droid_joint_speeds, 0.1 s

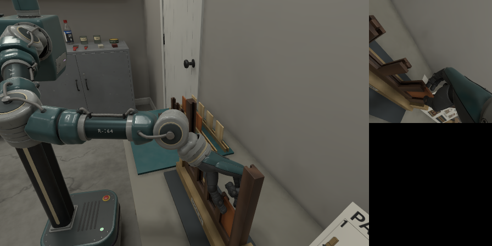R joints 44 69 -38 64 58 -44 -21, 595 -641 164, 9 -49 -87, 99 11 4, 20, tips 15 29 124, 24 65 126, 6 64 125, -10 40 66, -21 40 59. Torso joints 746. Base. Camera 425 -944 571, 17 85 -51, 98 -19 1

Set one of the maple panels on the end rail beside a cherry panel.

[0.22, 0.03, 0.04, 0.33, -0.18, -0.42, 0.23, 0.79, 0.000, 0.000, 0.000, 0.000, 0.000, 0.000, 0.000, 0.000, 0.000, 0.000, 0.000, 0.000, 0.000, 0.000, 0.000, 0.000, 0.000, 0.000, 0.00]
